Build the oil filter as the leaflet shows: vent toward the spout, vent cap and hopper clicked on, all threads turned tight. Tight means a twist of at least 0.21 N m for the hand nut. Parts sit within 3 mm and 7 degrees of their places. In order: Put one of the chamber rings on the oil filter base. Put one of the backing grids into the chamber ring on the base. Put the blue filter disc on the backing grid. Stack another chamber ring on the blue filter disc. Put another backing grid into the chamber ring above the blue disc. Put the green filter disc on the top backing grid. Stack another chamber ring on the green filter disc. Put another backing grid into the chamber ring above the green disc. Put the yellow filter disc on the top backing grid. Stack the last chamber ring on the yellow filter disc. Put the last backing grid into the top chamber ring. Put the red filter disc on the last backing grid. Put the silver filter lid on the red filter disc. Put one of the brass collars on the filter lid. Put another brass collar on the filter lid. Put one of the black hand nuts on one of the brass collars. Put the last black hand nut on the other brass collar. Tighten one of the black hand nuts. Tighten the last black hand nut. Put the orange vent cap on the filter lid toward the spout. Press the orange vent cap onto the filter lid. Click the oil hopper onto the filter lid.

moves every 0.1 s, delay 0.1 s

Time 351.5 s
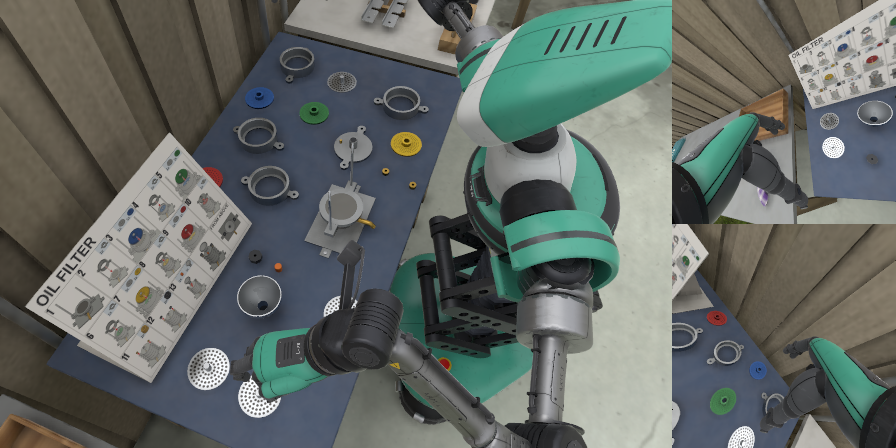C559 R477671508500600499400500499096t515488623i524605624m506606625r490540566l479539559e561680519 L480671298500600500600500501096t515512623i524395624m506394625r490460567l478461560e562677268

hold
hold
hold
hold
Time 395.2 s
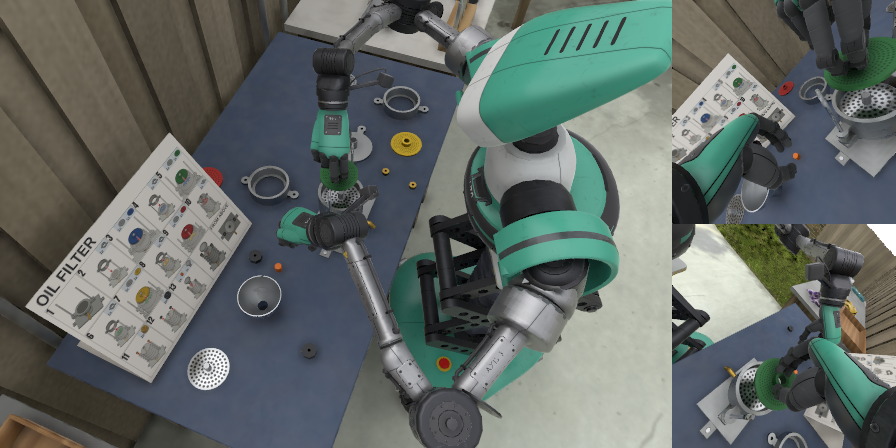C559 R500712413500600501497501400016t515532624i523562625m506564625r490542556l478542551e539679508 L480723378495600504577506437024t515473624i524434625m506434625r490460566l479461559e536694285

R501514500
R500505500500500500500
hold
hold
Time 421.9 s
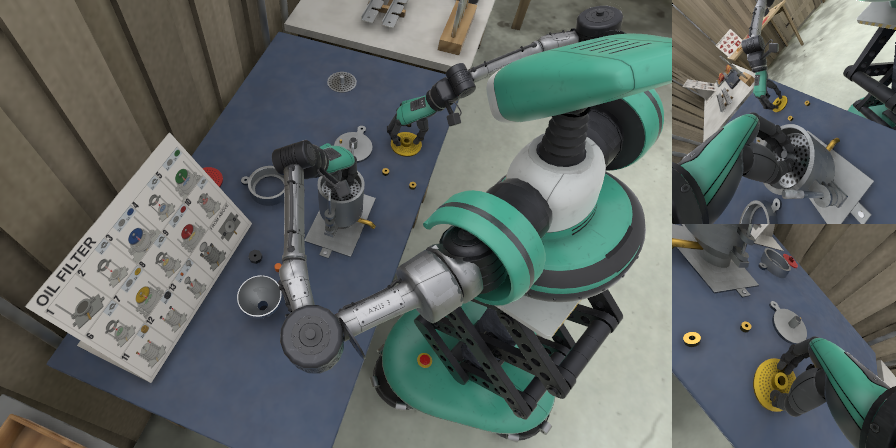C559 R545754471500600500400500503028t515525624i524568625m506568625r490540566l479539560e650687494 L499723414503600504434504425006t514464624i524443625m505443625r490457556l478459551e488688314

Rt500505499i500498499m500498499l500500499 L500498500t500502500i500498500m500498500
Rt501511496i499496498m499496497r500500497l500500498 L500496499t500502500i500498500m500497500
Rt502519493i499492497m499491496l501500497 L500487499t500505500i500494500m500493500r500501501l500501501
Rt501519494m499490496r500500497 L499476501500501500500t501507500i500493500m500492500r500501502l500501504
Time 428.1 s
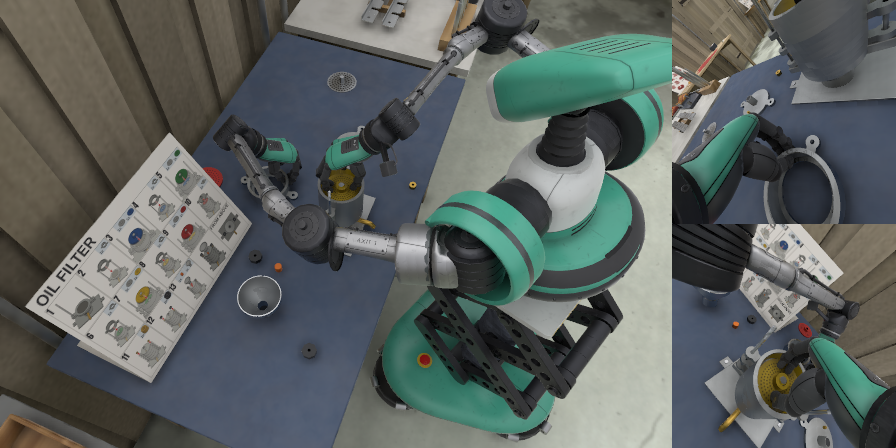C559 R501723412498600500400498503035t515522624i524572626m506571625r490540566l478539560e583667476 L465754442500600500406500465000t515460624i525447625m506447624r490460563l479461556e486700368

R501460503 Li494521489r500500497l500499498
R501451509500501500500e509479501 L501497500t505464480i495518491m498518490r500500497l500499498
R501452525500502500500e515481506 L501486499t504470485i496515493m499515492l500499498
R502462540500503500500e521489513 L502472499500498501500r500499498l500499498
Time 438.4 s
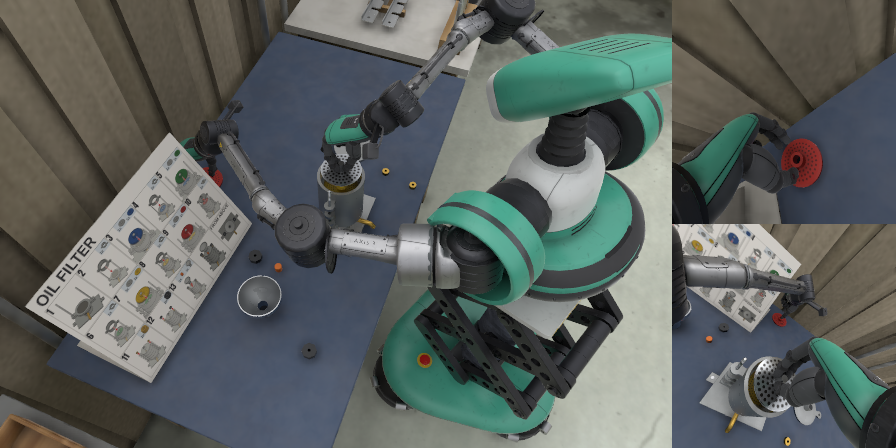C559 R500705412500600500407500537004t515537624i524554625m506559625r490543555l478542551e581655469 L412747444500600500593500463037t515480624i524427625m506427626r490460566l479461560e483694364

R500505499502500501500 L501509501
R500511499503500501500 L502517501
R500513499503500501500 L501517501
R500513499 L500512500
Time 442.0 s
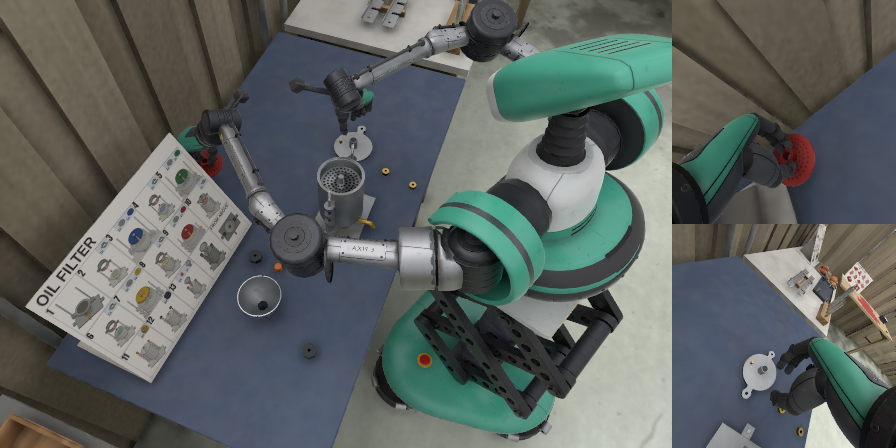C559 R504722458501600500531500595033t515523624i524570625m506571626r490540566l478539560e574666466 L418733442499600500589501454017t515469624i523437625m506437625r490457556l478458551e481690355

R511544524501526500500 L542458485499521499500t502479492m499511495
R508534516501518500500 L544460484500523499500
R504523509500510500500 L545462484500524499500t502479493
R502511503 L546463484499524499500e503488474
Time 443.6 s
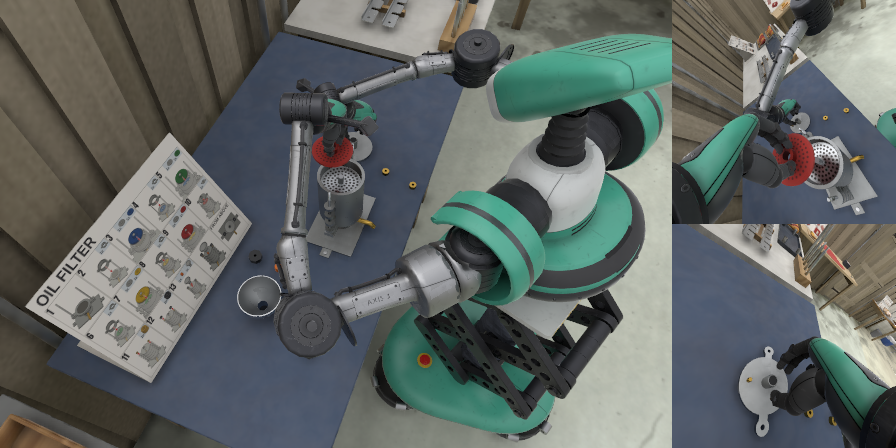C559 R508743469500600500566500575033t515523624i524570625m506571626r490540566l478539560e573682467 L496693415499600500469500405017t516469624i524437625m505437625r490457556l478458551e486680317

L505525498500502499500
L502513500t500483494i499508498m501510496
Lt500486496i499506498m501508497
hold
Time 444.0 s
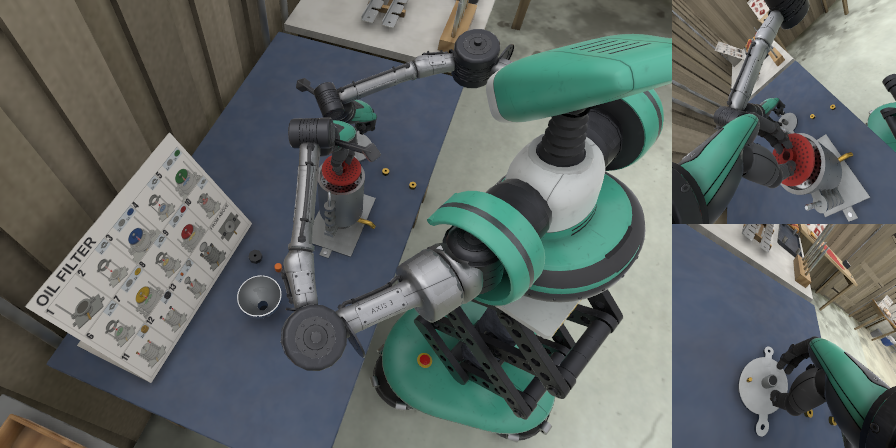C559 R508743469500600500566500575033t515523624i524570625m506571626r490540566l478539560e573682467 L499704414500600500463500407017t515469624i524437625m506437625r490457556l478458551e488682313

hold
hold
R500509502 L500506499501500501500
R500518504500499500500e501515500 L499513499501500503500
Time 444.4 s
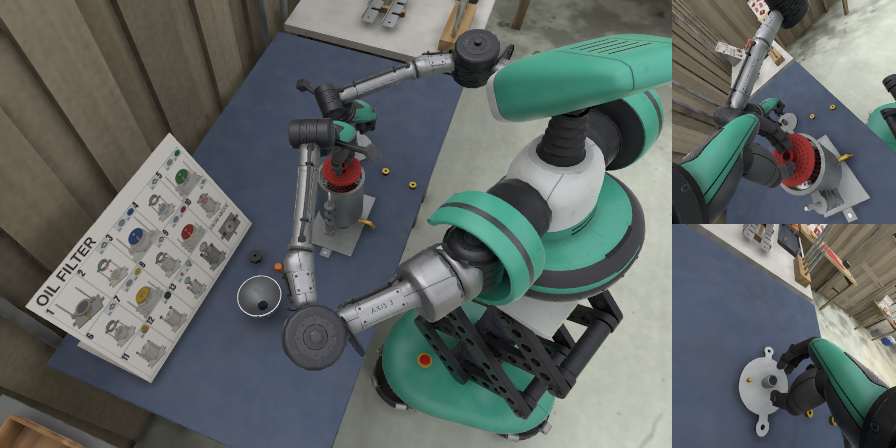C559 R508743469500600500566500575033t515523624i524570625m506571626r490540566l478539560e573682467 L500704414500600500463500407018t515470624i524438625m507437625r490457556l478458551e488682313

R500519503 L500516499501500503500
R500514501 L500515499
R500507500 L500514499
L500513500
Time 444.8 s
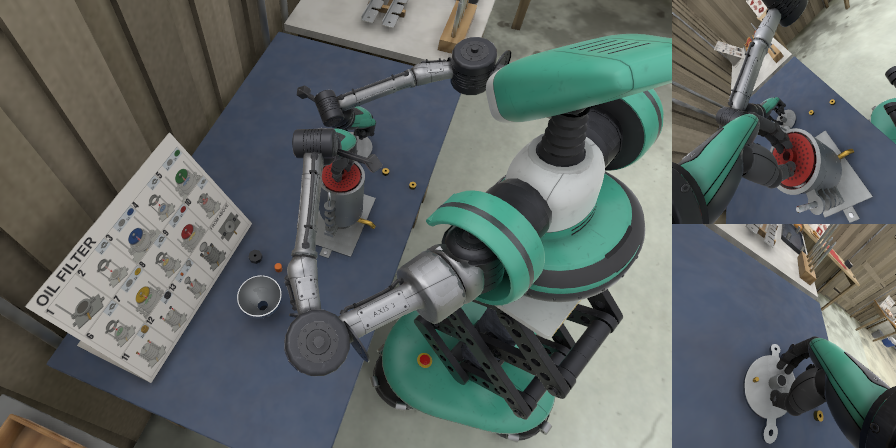C559 R508750470500600499566500576033t515523624i524570625m506571626r490540566l478539560e573687467 L499710414496600501463500407018t515470624i524438625m507437625r490457556l478458551e489682310

L501508500t502485496i499505499
hold
hold
hold
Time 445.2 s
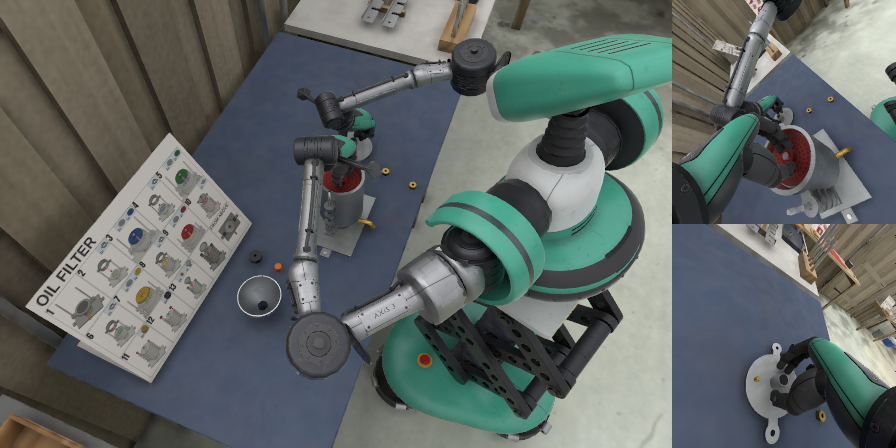C559 R508750470500600500566500576033t515523624i524570625m506571626r490540566l478539560e573687467 L499714414496600501463500407018t515470624i524437625m507437625r490457556l478458551e490683309

Rt500506500i500495500m500494500 L500499500t501492498i500503499m500504498
R500501500t500512500i500489500m500488500 Lt499500500i500500499m500501500
Rt500504499i499498500m500498499 L500499500t500501500i500499500m500499500
Rt501513496i499494498m500494497r500500498l501500498 L500499500t500502500i500498500m500498500
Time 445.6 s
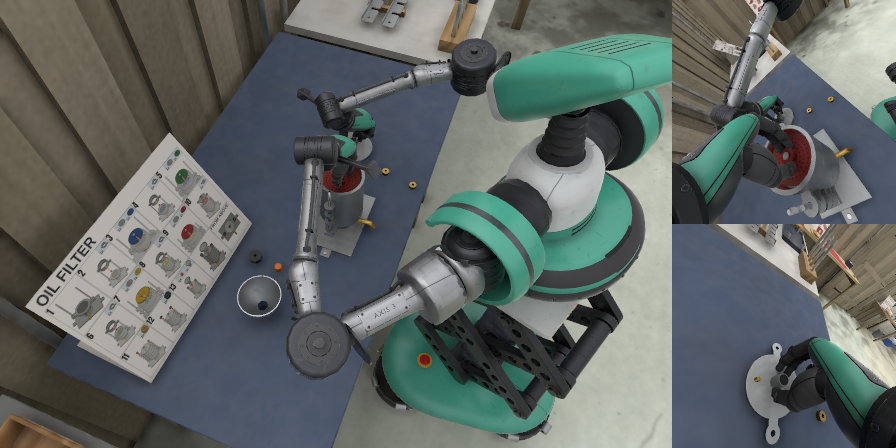C559 R508751470500600500566500576018t515530625i524563626m506563626r490540566l478539560e573688467 L499714414496600501463500407020t515471625i524437625m507436625r490457556l478458551e490683309

Rt500499500i500496500m500499500r500500501l501500500 L500498500t500502500i500498501m500498500
Rt501507498i500495499m500495499r500500499 Lt500502500i500497500m500497500
R501499500t502515495i499492498m500490497r500500498l500500498 Lt500506500i500494500m500494500r500502504l501502503
R500497500t502519494m500490496 Li500494500r500501503l500501503
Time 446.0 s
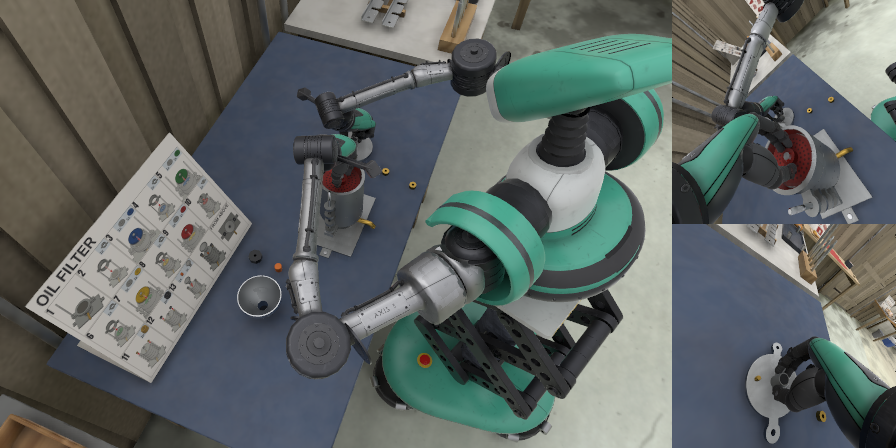C559 R508751470500600500566500576015t515531624i524561625m506563625r490540565l479539559e573688466 L499714414496600501463500407025t515473625i524434625m507433625r490457556l478458551e490683310

R500486500r500500497l501500497 Lr500502507l501502506
R500472499500498500500t502519494i498492498m500490496r500500497l501501498 Lr500500504l500501503
R498466494500488501500t502521493i498490497m499488495l501501498e506475508 Lr500500504
R497465489500477501500t501518494i498491497m499489495r500500497l500500498e506462508 Lr500500502l500500502
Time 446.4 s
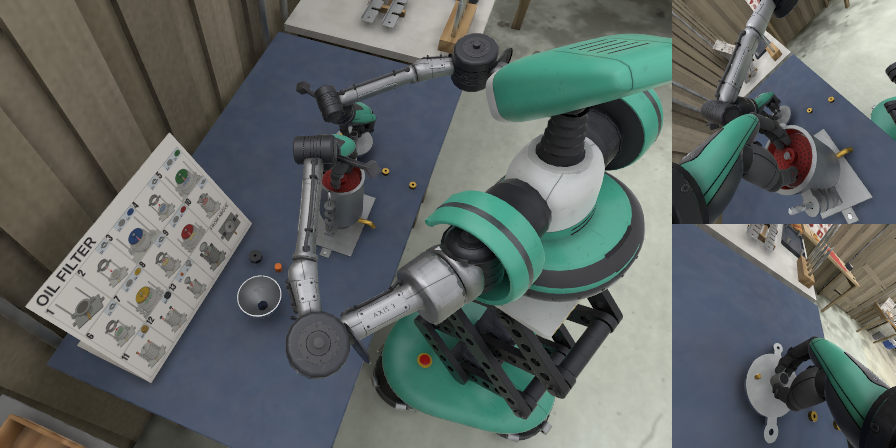C559 R508743470500600500563500578013t516533624i524561625m506562625r490540562l479540556e574685468 L499714414497600501463500407035t515478625i524429625m507428625r490459562l478460556e490683310

R497467487500472500500t501520493i498489496m499488495l500500498e510460508 Lr500500502
R497469487500471500500t501523491i498488495m500487494r500501497l500500498e511468508
R497471487500471501500t501524490i498487495r500501497l500501498e512475509 Lr500501501l501500501
R497471488500471501500m500487494l500501498 Lr500501501l501500501
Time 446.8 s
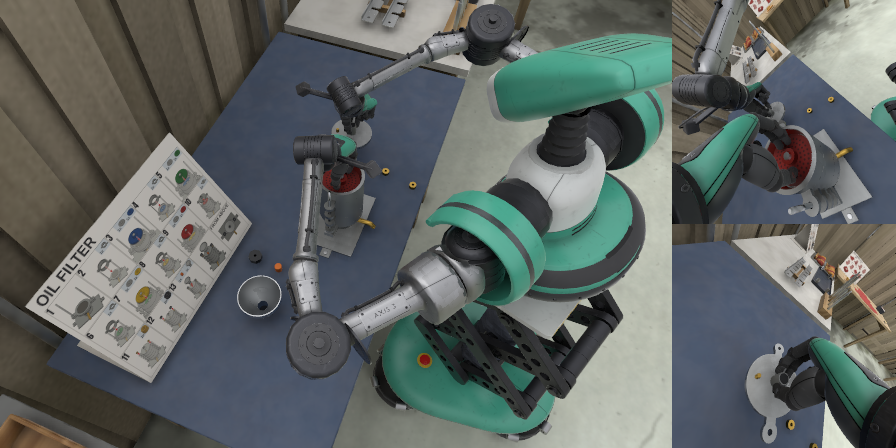C559 R507730464500600500527500596013t516533624i524561625m505562625r490541559l479540553e577670471 L499714414497600501463500407035t515478625i524429625m507428625r490459564l478460558e490683310

R498470488500471501500r500501498
R498469488500471501500 Lr500501501l500501501
R498469488500471500500 Lr500500501
R499469489500471500500r499501499l500501499e518483509 L500498500
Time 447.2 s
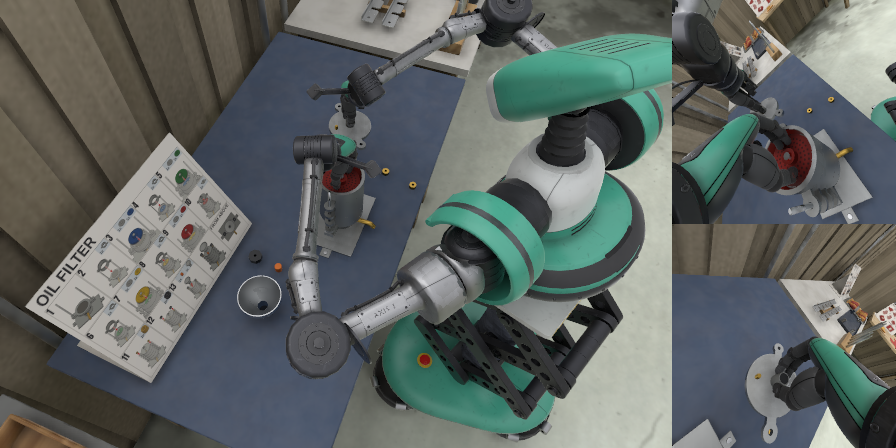C559 R506718459500600500483500599012t516534624i524561625m506562625r490542556l478541552e584662476 L499714414497600501463500407035t515478625i524429625m507428625r490460566l479461559e490683310

R499469489500472501500e519484510 L500490500
R500468489499472501500e519492512 L500480499
R501469489499471500500 L494469498500498500500
R500469489500471501500 L485462497500495500500
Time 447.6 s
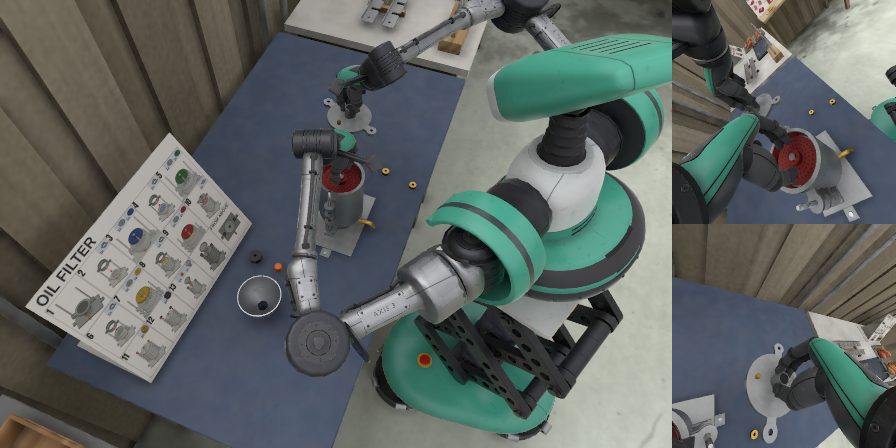C559 R505705454500600500444500583012t516534624i524561625m506562625r489542556l478542551e591657480 L499708413496600501464500407035t515478625i524429625m507428625r490460566l478461560e489682310

R500471488500471501500 L469468492500490500500
R500474487500471501500 L455479487500486500500
R500477485500471500500 L447486485500483500500
R500480483500471500500 L447487486500483500500
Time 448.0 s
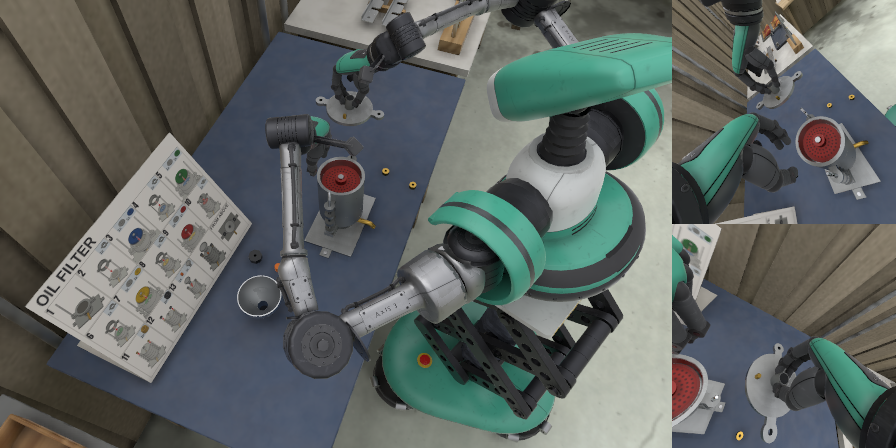C559 R505694449500600500414500551012t516534624i524561625m506562625r489542556l478542551e598656483 L484696410497600501479501402035t515478625i524429625m507428625r490460566l478461560e489680310

R499484482499471501500e505504505 L452489488499485500500
R499488480499471501500e500504502 L459492490499487501500
R498492477500471501500e496506500 L470496492500490501500
R497496475500471500500 L480498494500493501500
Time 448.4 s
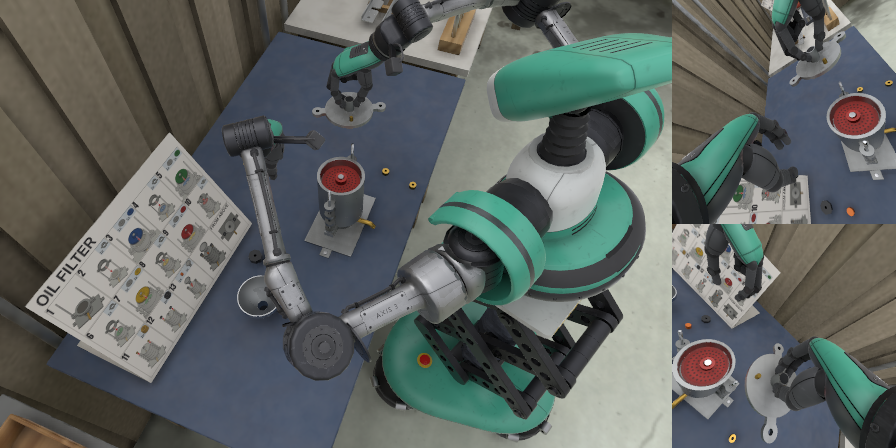C559 R505688440500600500401500511012t516534624i524561625m506562625r489542556l478542551e600657485 L464692404497600500501500400035t515478625i524429625m507428625r490460566l478461560e490679309

R496499473500471500500 L490498497
R496503472499471501500
R496505471499471501500 L500500500
R495507471500471500500
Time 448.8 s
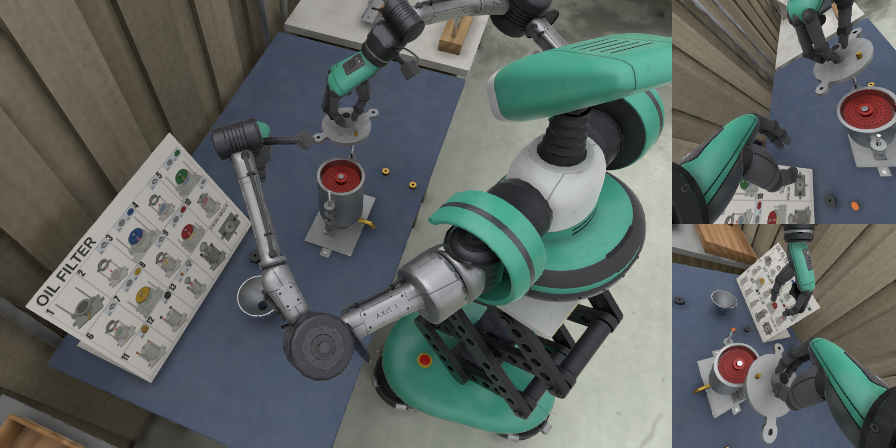C559 R503689429500600500405500468012t516534624i524561625m506562625r489542556l478542551e595662484 L460692403497600500505500400035t515478625i524429625m507428625r490460566l478461560e490679309

R495510469500471500500e481510489
R495511469499472501500e480509487
R496512475499478501500t500523490m500486493r500501500e484510489
R497512483500485501500
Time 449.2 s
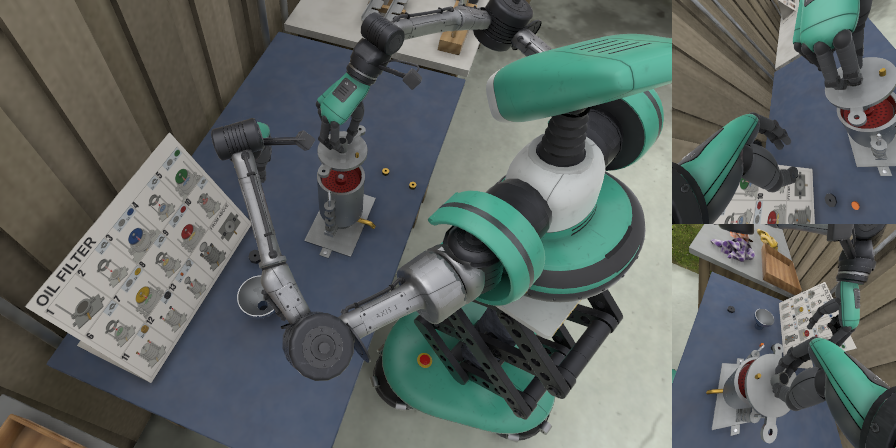C559 R501693416500600500427500432012t516534624i524561625m506562625r489542556l478542551e586668479 L460692403496600500505500400035t515478625i524429625m507428625r490460566l478461560e490680310

R499508492500493500500
hold
R501499500
hold
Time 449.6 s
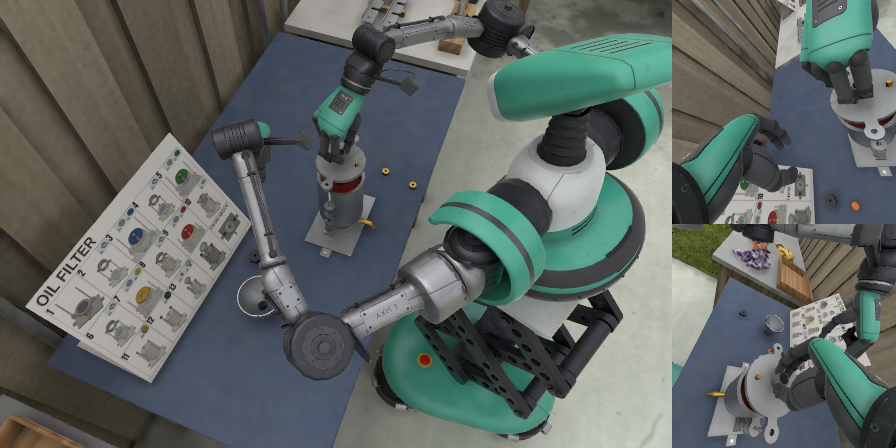C559 R500696413500600500433500425013t515533623i524560625m506562625r490543556l478542551e583670477 L460692403496600500505500400035t515478625i524429625m507428625r490460566l478461560e490679309

R501500499500500501500
R501502499501498502500
R502505499502496502500
R502505500502496502500
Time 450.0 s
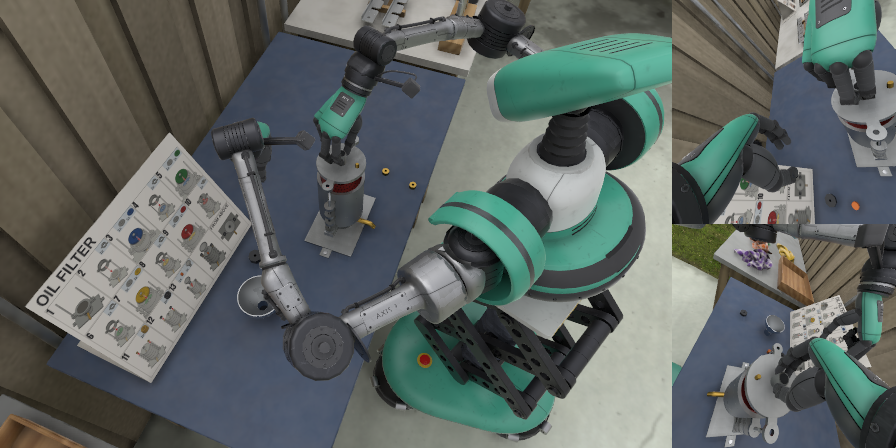C559 R500697412499600501435500424013t515533623i524560625m506562625r490543556l478542551e583671477 L460692403496600500505500400035t515478625i524429625m507428625r490460566l478461560e490679309

R501503500
R501500500501499501500
hold
hold
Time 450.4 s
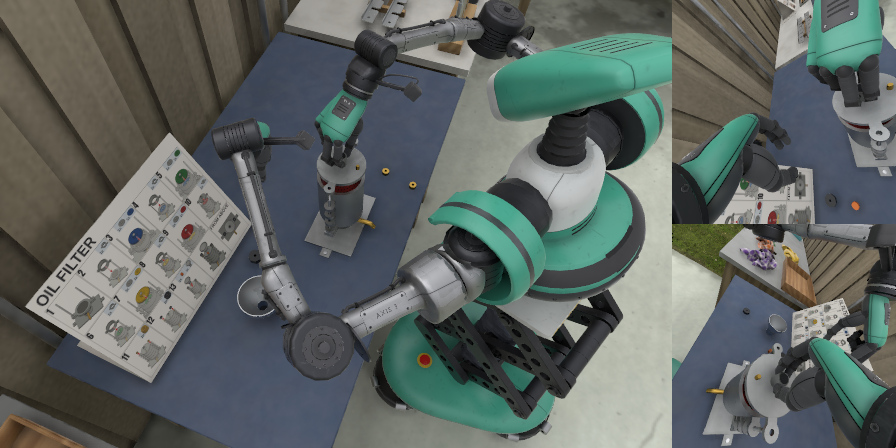C559 R501699412497600503437500422013t515533623i524560625m506562625r490543556l478542551e583672477 L460692403496600500505500400035t515478625i524429625m507428625r490460566l478461560e490679309

R500499500
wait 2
R500500500
R500502499
R500505499
R501506500
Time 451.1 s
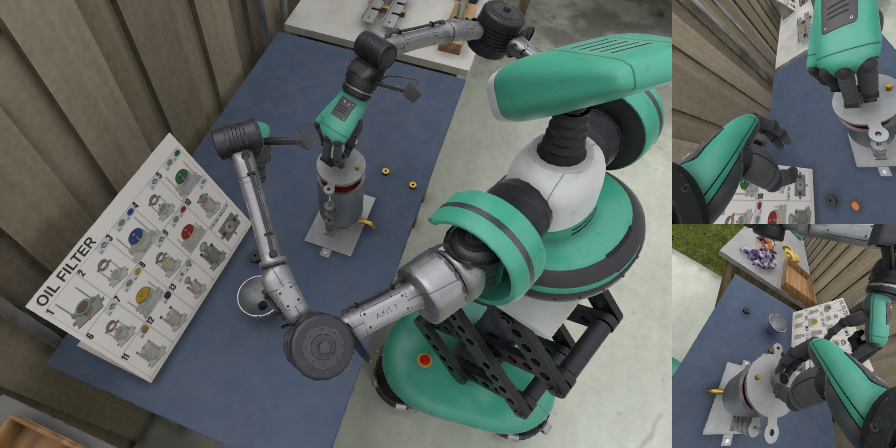C559 R501699412497600503437500422013t515533623i524560625m506562625r490543556l478542551e583672477 L460692403496600500505500400035t515478625i524429625m507428625r490460566l478461560e490679309

R501505501
R501503500
hold
hold
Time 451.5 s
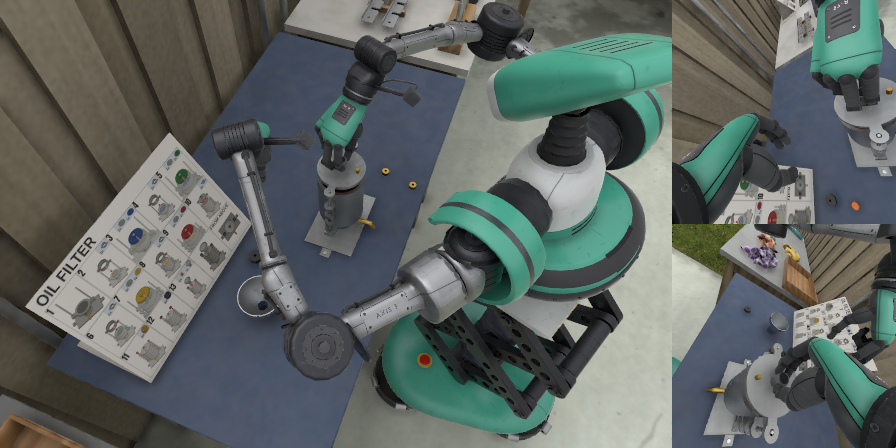C559 R501702412497600503437500422013t515533623i524560625m506562625r490543556l478542551e583673478 L460692403496600500505500400035t515478625i524429625m507428625r490460566l478461560e490679309

R500498500
R500499500
R500505500499500499500
R500511500
R500512500
R500508500
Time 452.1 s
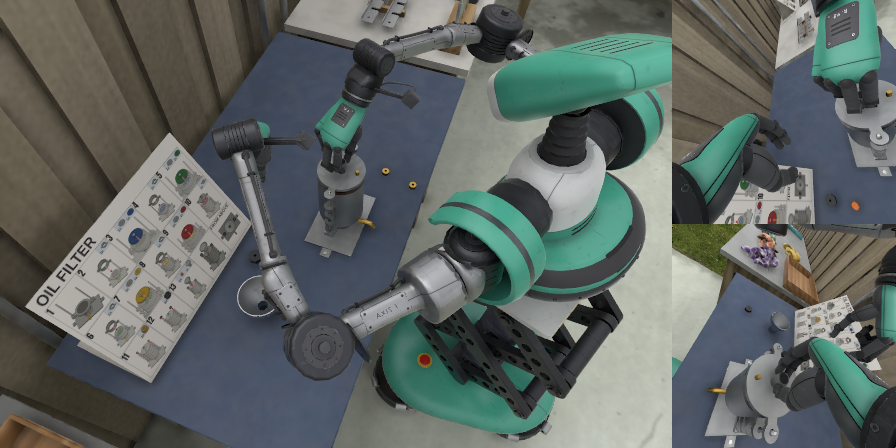C559 R501704412498600502437500422013t515533623i524560625m506562625r490543556l478542551e583675478 L460692403496600500505500400035t515478625i524429625m507428625r490460566l478461560e490679309

R501504500
hold
hold
Rt501518494i498491497m500489495
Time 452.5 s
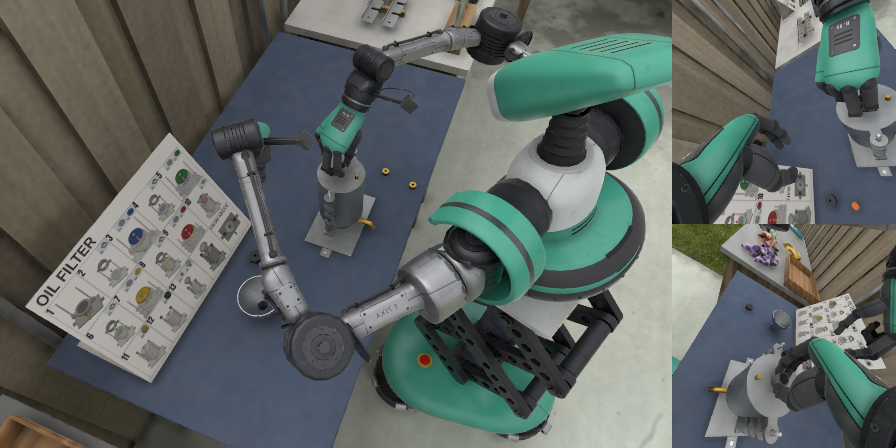C559 R501707412498600502437500422013t515533623i524560625m506562625r490543556l478542551e584676478 L460692403496600500505500400035t515478625i524429625m507428625r490460566l478461560e490679309

R500498500t500506498i499497499m500496498
Rt500499500i500501500m500501500
Rt500499500i500501500
Rt500499500i500502500m500502500
R500496499t500498500i500502500m500502500
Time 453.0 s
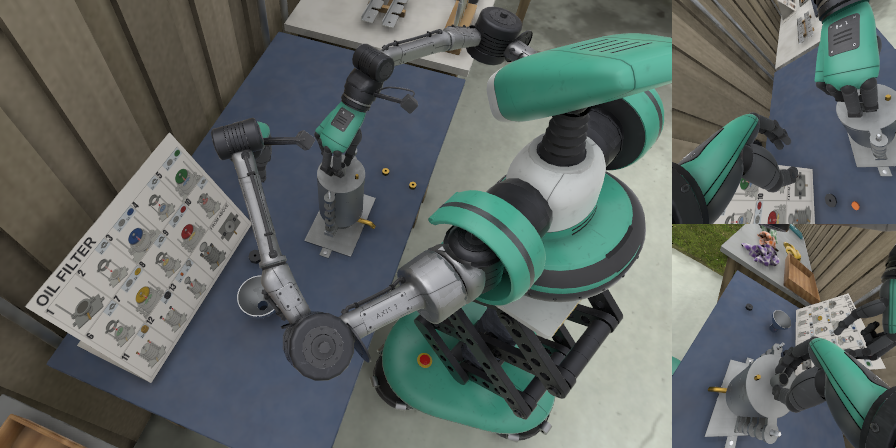C559 R501706412498600502437500422017t515531624i524562625m506564625r490543556l478542551e583676478 L460692403496600500505500400035t515478625i524429625m507428625r490460566l478461560e490679309

R501487499t500495500i500506500m500506500r500499501l500499501
R502477502500501500500t500493500i500506500r500499502e502486500
R510472514500507500500i500505500r500498506l501498505
R519475529500514500500t500497500r500499504l501499503
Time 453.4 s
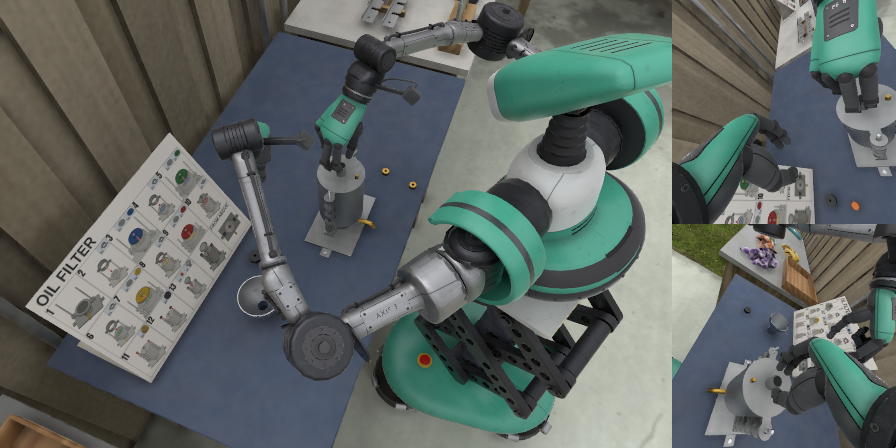C559 R501700413498600502436500423028t515525624i524568625m506569625r490542557l478541552e583673478 L460692403496600500505500400035t515478625i524429625m507428625r490460566l478461560e490679309

R528491542500519500500r500499507l501499506 L501499501
R533508550500522499500e550500530
R535519551500523499500r500499504l500499504e554505527
R534524550500523499500l500500502e556507522
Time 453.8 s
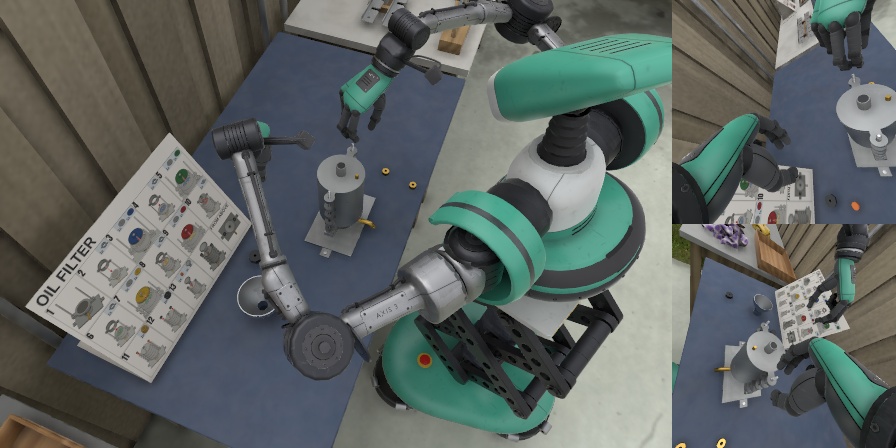C559 R513698432498600502417500445031t515523624i524569625m506570625r490541565l479540558e600670488 L460692403496600500505500400035t515478625i524429625m507428625r490460566l478461560e490680310

R533526549500523499500r500500501e554509516
R532528549500522499500t500500501e553511511
R532529548500522499500e551510506
R533530548500522499500
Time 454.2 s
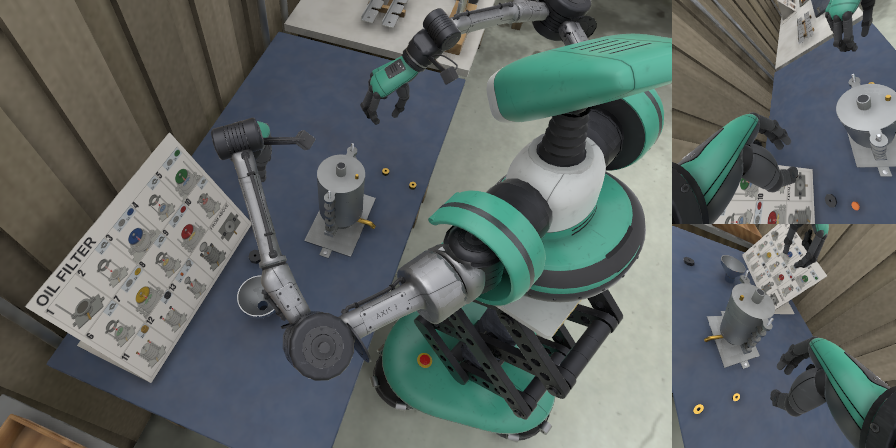C559 R527710453499600502403499476031t515523624i524569625m506570625r490540566l478539559e624674496 L460692403496600500505500400035t515478625i524429625m507428625r490460566l478461560e490680310

R533530548500522499500
R533529548500522499500
R533528548500522499500
R533527549500523499500
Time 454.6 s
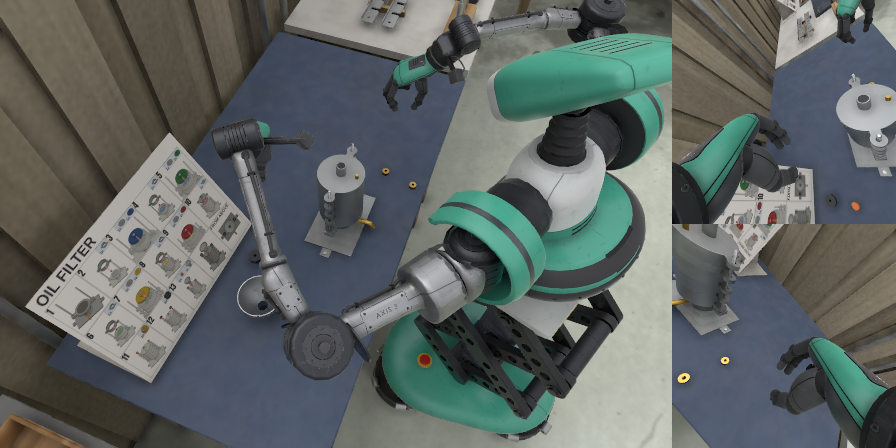C559 R541722474499600501400499509031t515523625i524569625m506570625r490540566l478539559e646679496 L460692403496600500505500400035t515478625i524429625m507428625r490460566l478461560e490680310

R533526550500523499500
R533524550500522499500
R532521546500521500500
R528518541501519500500
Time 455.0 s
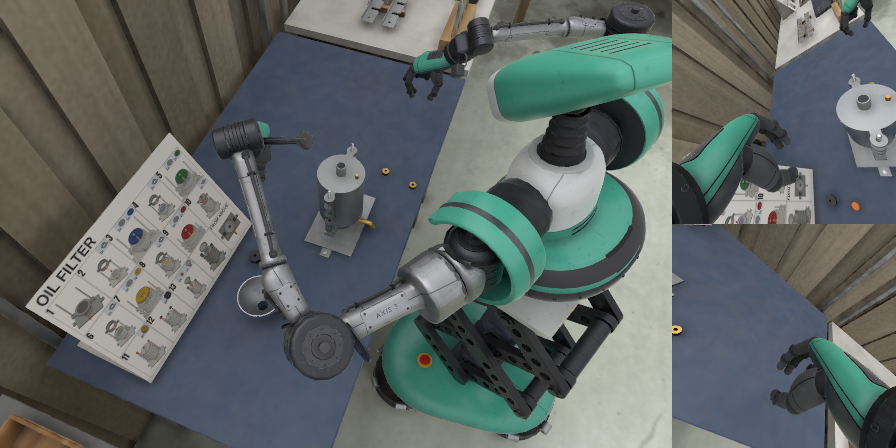C559 R555733495500600500409500541031t515523625i524569625m506570625r490540566l478539559e662683491 L460692403496600500505500400035t515478625i524429625m507428625r490460566l478461560e490680310

R521513531501514500500
R514509520500510499500
R507504510
hold
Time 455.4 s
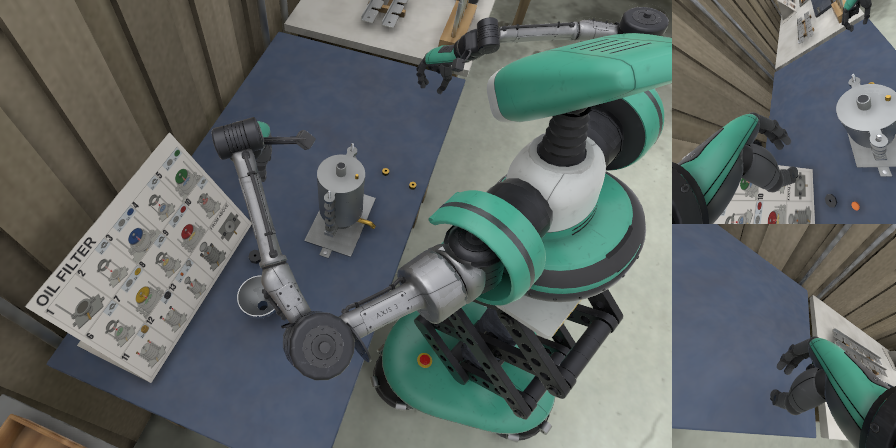C559 R563738507500600499418500558031t515523625i524569625m506570625r490540566l478539559e669683487 L460692403496600500505500400035t515478625i524429625m507428625r490460566l478461560e490680310

R500499500501500500500
hold
hold
hold
B495502508
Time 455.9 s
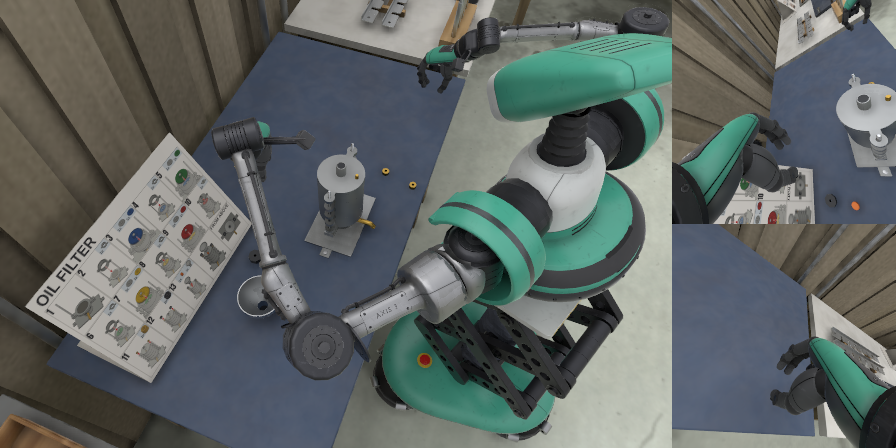C559 R563738507500600500419500558031t515523625i524569625m506570625r490540566l478539559e669683487 L460692403496600500505500400035t515478625i524429625m507428625r490460566l478461560e490680310

B487506523
B479510540
B472512553
B467514563
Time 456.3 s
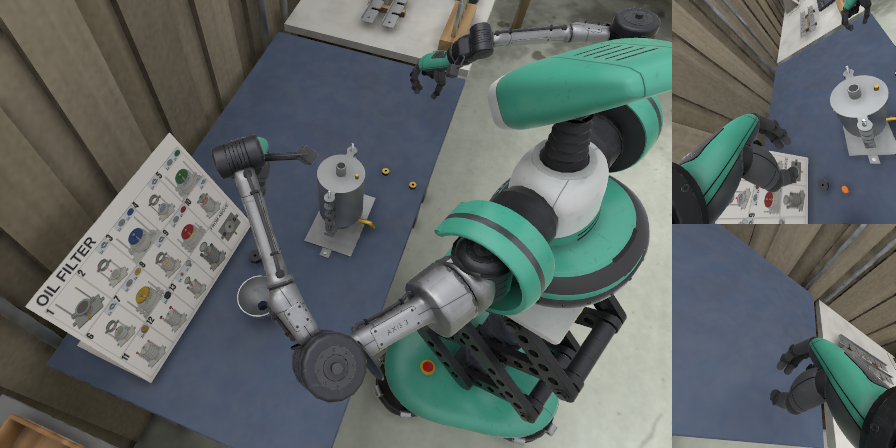C559 R556739500500600500415500553031t515523625i524569625m506570625r490540566l478539559e663683486 L460692390496600499511499401035t515478625i524428625m507428625r490460566l478461560e496680297

B464515568
B463515569
B465514565
B470513557
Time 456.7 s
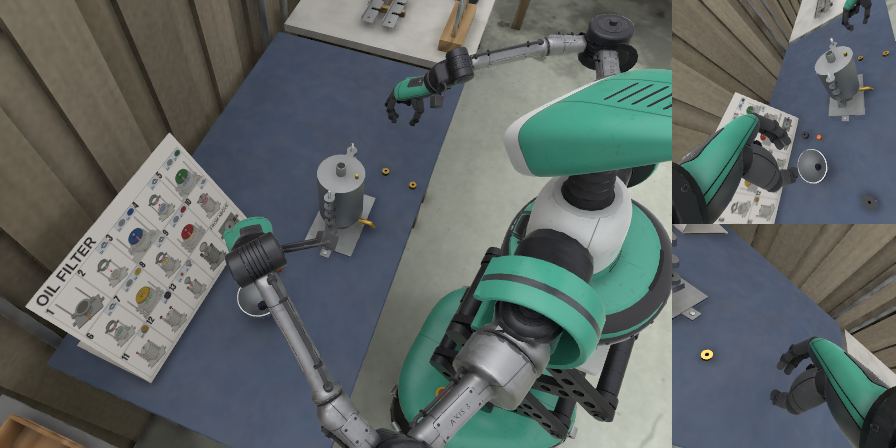C559 R539738472500600500406500535031t515523625i524569625m506570625r490540566l478539559e647683480 L466692346497600499530500405035t515478625i524428625m507428625r490460566l478461560e519680263

B476510545
B484507530
B493503513
hold
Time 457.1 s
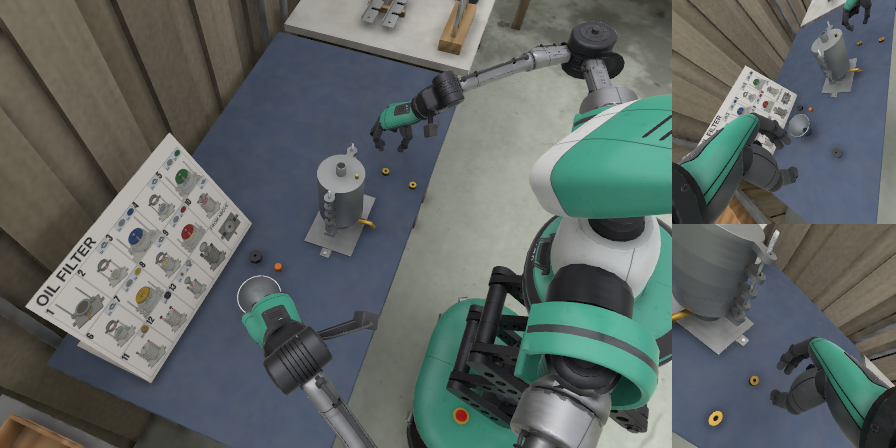C559 R531738451500600501402500522031t515523625i524569625m506570625r490540566l478539559e636683474 L476692316496600499543501410035t515478625i524429625m507428625r490460566l478461560e539680242

hold
hold
hold
hold
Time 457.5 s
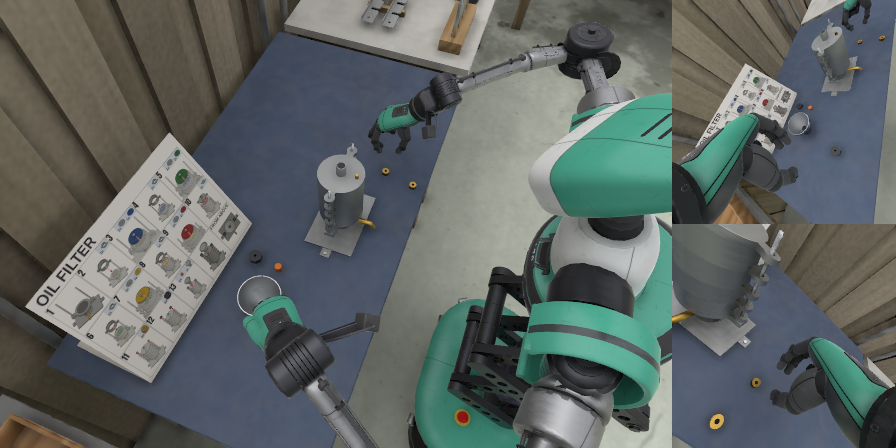C559 R530739452500600500402500521031t515523625i524569625m506570625r490540566l478539559e636683474 L476692316497600498544500410035t515478625i524428625m507428625r490460566l478461560e540680241

hold
hold
hold
hold
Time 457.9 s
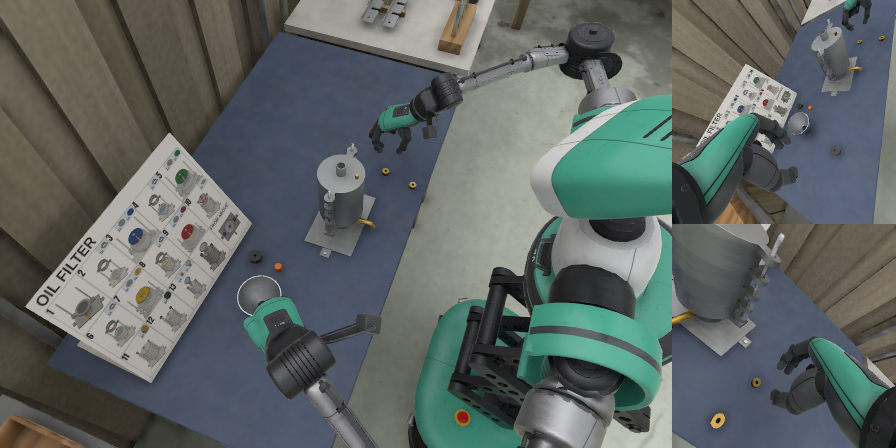C559 R530738451500600500402500521031t515523625i524569625m506570625r490540566l478539559e636683474 L476692316497600498543500410035t515478625i524428625m507428625r490460566l478461560e540680241

R500489499t500502500i500499500m500499500 L507498510t500497500i500503500m500503500
R499478498t500506499m500498499 L514497523500499500500t500495499m500502499
R499466497t500502500m500499500 L521497537500498500500t501486497i499507498m499506498r500500498l500499498
R498459496500499500500 L526497547500497500500t500497500i500502500m500501500r500501500l501500500
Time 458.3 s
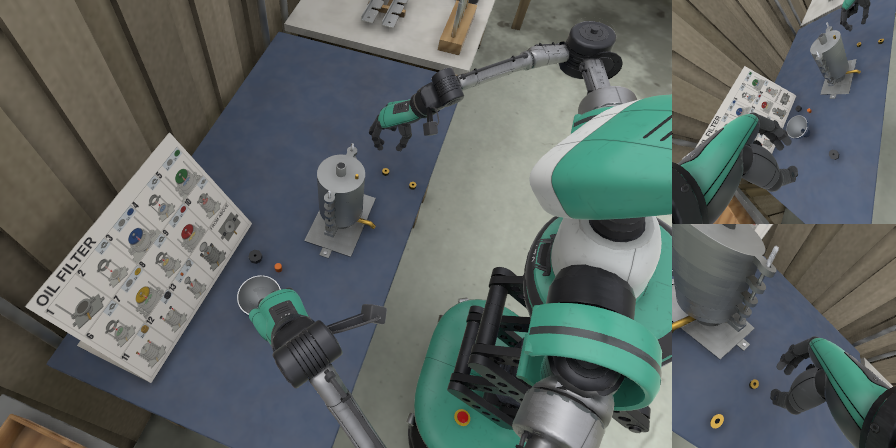C559 R530734451500600500402500522028t515525625i524569625m506569625r490540566l478539559e636683474 L479691321497600498544500410031t515476624i524431625m507430625r490460566l478461560e539680242

R498457496t500498500 L530498553500497500500t501492498i499504499m500504499r500500498l501500499
R498461497499499500500 L532500554500497500500t499506501i500498501m500499501r500500501l500500501
R499470498 L532502555501497499500m500499501l500500501e475499529
R499479498 L532505555501497499500e475497533
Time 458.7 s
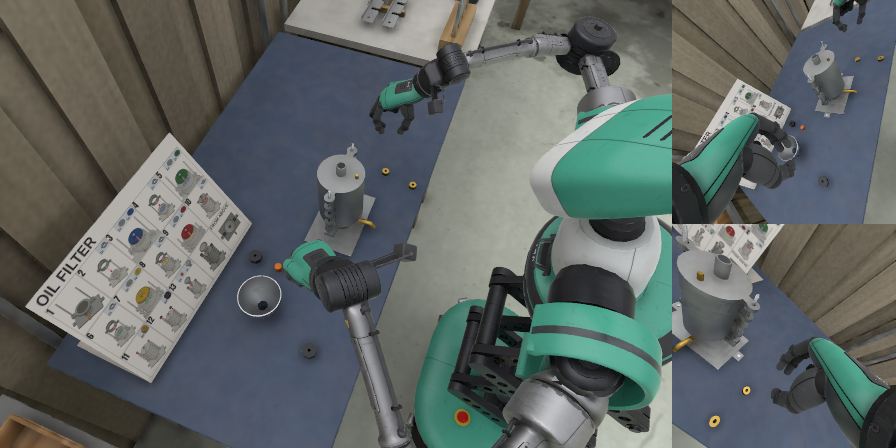C559 R529717450500600500402499521028t515526624i524568625m506569625r490540566l478539559e634680475 L491691342497600498548500412019t516468623i523435625m506434624r490460565l479461559e529681251

R500489499 L532508555501497500500t500503501
L532513554
L531516554501498500500
L530520553501497500500
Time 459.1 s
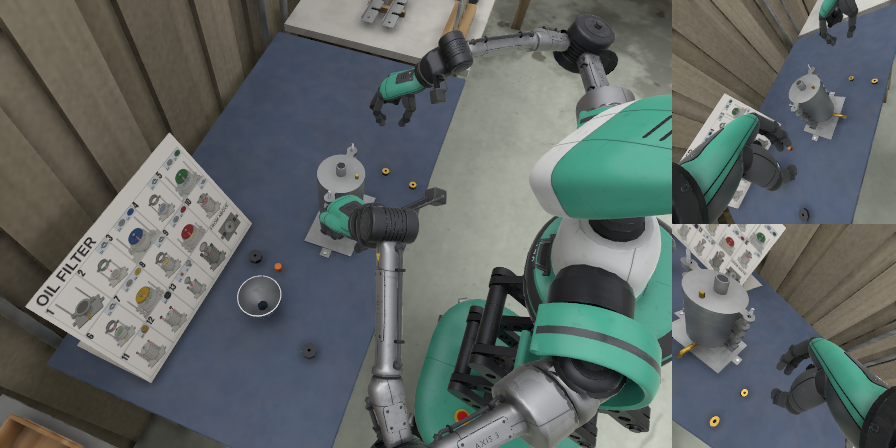C559 R529711449500600500402500520028t515525624i524568625m506569625r490540566l478539559e633679475 L505694366498600499551500414028t515475624i523432625m506432625r490460566l479461560e518680268

L529523551501497500500e486503548
L529526550501497500500e490503549
L529528550501497500500e494505551
L528530549e498508551
